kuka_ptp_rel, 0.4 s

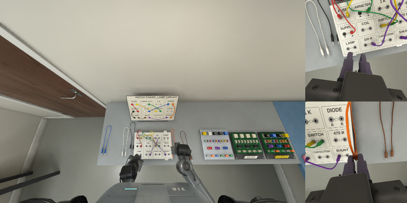R joints -38 13 -27 118 34 -78 -11, 157 -175 157, -3 -1 -100, 12 -99 0, 10. L joints -49 14 -42 126 50 -55 -34, 109 102 204, 21 -8 -97, -38 -93 0, 17. Torso joints 729. Base. Head 0 69. Camera 216 0 1016, 36 0 -93, 0 -100 0

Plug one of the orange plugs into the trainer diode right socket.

R: PTP_REL {A1 -5.19, A2 -3.66, A3 3.26, A4 0.41, A5 -8.34, A6 19.30, A7 -0.69}
R: GRIP(0.0)
L: PTP_REL {A1 11.53, A2 0.19, A3 6.66, A4 -5.83, A5 11.33, A6 -22.34, A7 -5.93}
